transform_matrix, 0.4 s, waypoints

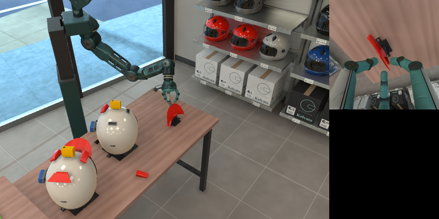R 491 -383 161, 8 -12 -99, 47 88 -7, 34, tips 0 -25 152, 22 13 152, -22 13 152. Base. Camera -51 -1954 1424, 24 74 -62, 95 -31 -1
matrix: -0.882 0.465 0.078 0.491 0.455 0.883 -0.117 -0.383 -0.123 -0.068 -0.990 0.161; gripper: 0.034; thumb: 0.000 -0.025 0.152; index: 0.022 0.013 0.152; middle: -0.022 0.013 0.152
base: 0.000 0.000 0.000

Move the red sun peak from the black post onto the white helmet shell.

matrix: -0.879 0.472 0.073 0.503 0.461 0.879 -0.125 -0.403 -0.123 -0.076 -0.990 0.085; index: 0.021 0.013 0.152
